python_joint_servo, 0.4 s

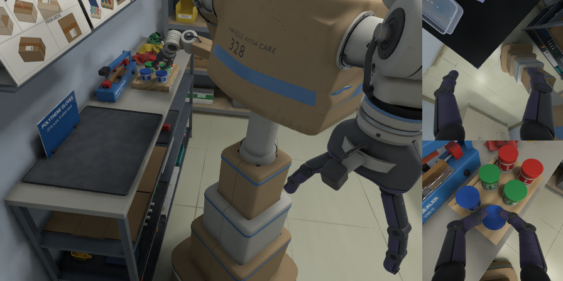R joints -32 1 79 108 -25 -61 149, -48 -710 112, -8 -65 -76, -99 15 -2, 20, tips 0 -17 147, 0 19 148. L joints -19 147 18 107 -58 45 -130, 348 397 418, 0 0 -100, 0 -100 0, 126, tips 0 75 146, 0 -74 147. Torso joints 659. Base. Camera 638 462 722, -53 -58 -62, -77 63 6
right.servo_j([-0.553, 0.013, 1.374, 1.890, -0.428, -1.070, 2.596])
right.gripper.move(0.020)
right.move_thumb(0.000, -0.017, 0.147)
right.move_index(0.000, 0.019, 0.148)
left.servo_j([-0.337, 2.561, 0.314, 1.860, -1.008, 0.793, -2.270])
left.gripper.move(0.126)
left.move_thumb(0.000, 0.075, 0.146)
left.move_index(0.000, -0.074, 0.147)
torso.move(0.659)
base.move(0.000, 0.000, 0.000)

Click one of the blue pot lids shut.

right.servo_j([-0.549, 0.026, 1.378, 1.884, -0.447, -1.111, 2.598])
right.gripper.move(0.014)
right.move_thumb(0.000, -0.016, 0.146)
right.move_index(0.000, 0.015, 0.147)
